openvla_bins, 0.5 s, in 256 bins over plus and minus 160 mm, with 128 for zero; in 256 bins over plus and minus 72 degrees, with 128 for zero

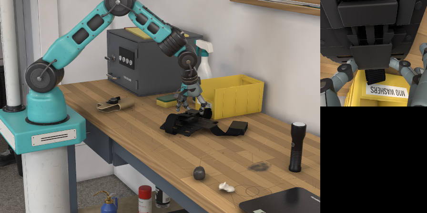R 131 12 2009, 17 84 51, -79 -20 58, 40, tips 0 -29 121, 19 66 121, 0 26 123, -19 65 122. Camera 667, 1 -95 -30

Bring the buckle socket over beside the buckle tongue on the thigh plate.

125 129 124 128 128 128 59 128 128 128 128 128 128 128 128 128 128 128 128
